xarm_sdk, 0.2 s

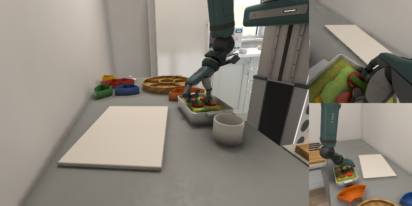R 467 35 43, 6 23 -97, 96 -29 0, 16, tips 17 25 107, 17 68 108, 7 43 72. Base. Camera 858 515 283, -39 -85 -36, -90 43 -4
arm.set_servo_cartesian([467.2, 35.3, 43.1, -179.7, -13.9, 73.3])
arm.set_gripper_position(139)
arm.move_thumb(16.8, 24.7, 107.2)
arm.move_index(17.1, 67.6, 107.7)
arm.move_middle(6.6, 43.2, 72.4)
base.move(0.0, 0.0, 0.0)

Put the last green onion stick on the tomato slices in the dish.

arm.set_servo_cartesian([467.4, 35.3, 43.0, -179.7, -13.8, 73.3])
arm.set_gripper_position(221)
arm.move_thumb(16.3, 20.5, 106.7)
arm.move_index(15.8, 75.6, 107.2)
arm.move_middle(6.6, 43.2, 73.6)
